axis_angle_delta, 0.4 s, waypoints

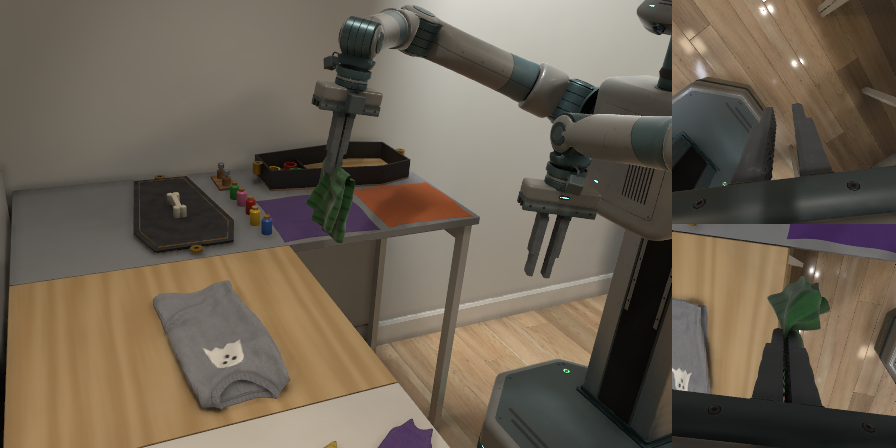R 725 -193 986, 17 0 -98, -98 -1 -17, 3. L 438 130 873, 9 0 -100, 91 -42 8, 20. Base. Camera 1216 924 1423, -38 -83 -42, -92 39 6

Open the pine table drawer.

right position: 0.0 0.0 0.0; rotation: 0.09 0.69 -0.72 0.1; gripper: 0.0
left position: 0.1 0.0 0.0; rotation: 0.28 0.95 0.14 0.1
base: 0.0 0.0 0.0
